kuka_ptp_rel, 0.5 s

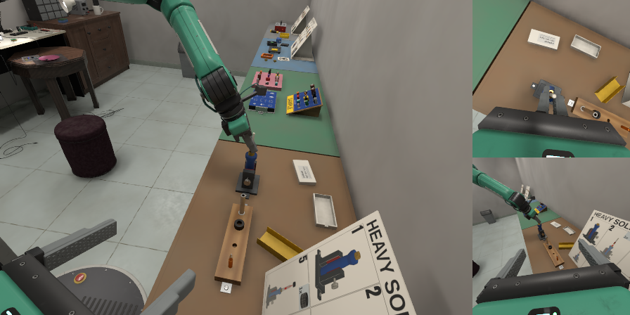R joints 1 7 1 128 -113 79 -46, 485 -97 315, 40 87 -30, 91 -41 4, 110. L joints 78 61 -111 109 -140 54 83, 587 366 153, 48 10 -87, 22 -98 0, 8. Torso joints 799. Camera 591 -228 564, -7 79 -61, 99 13 5

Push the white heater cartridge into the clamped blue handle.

R: PTP_REL {A1 -0.07, A2 0.01, A3 0.02, A4 0.04, A5 0.02, A6 -0.02, A7 -0.04}
L: PTP_REL {A1 -0.15, A2 0.08, A3 0.27, A4 -0.02, A5 0.29, A6 -0.03, A7 -0.30}
L: GRIP(34.4)
